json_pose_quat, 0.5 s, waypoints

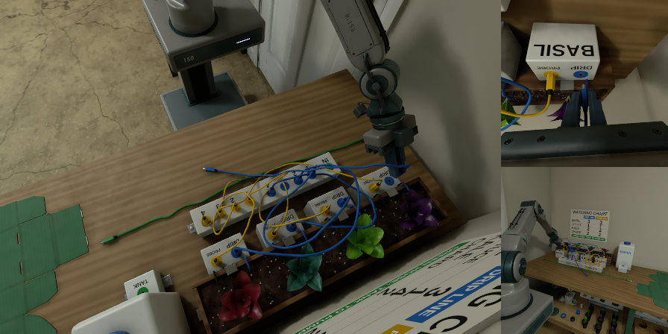R 804 245 123, 70 8 -71, -12 99 -1, 11. Camera 891 -186 714, -37 18 -91, 43 90 0
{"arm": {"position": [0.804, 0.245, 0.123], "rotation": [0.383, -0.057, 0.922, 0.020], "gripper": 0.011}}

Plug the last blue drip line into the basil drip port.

{"arm": {"position": [0.803, 0.242, 0.112], "rotation": [0.384, -0.054, 0.921, 0.019], "gripper": 0.000}}
